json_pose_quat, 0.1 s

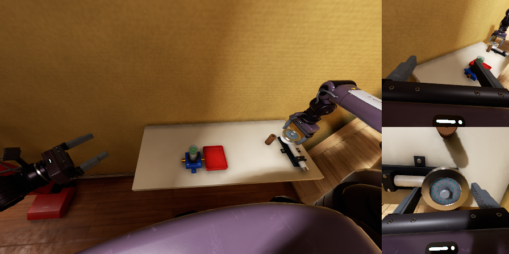R 398 -644 69, 0 0 -100, 100 -4 0, 98. L 422 241 261, 57 -80 -17, -81 -59 8, 110. Base. Camera 128 -19 640, 61 -15 -78, -23 -97 0
{"right": {"position": [0.398, -0.644, 0.069], "rotation": [0.001, -0.722, -0.692, -0.001], "gripper": 0.098}, "left": {"position": [0.422, 0.241, 0.261], "rotation": [0.319, 0.692, -0.324, 0.561], "gripper": 0.110}, "base": [0.000, 0.000, 0.000]}

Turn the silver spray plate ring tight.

{"right": {"position": [0.397, -0.643, 0.069], "rotation": [0.002, -0.721, -0.693, -0.001]}, "left": {"rotation": [0.319, 0.691, -0.324, 0.562]}}
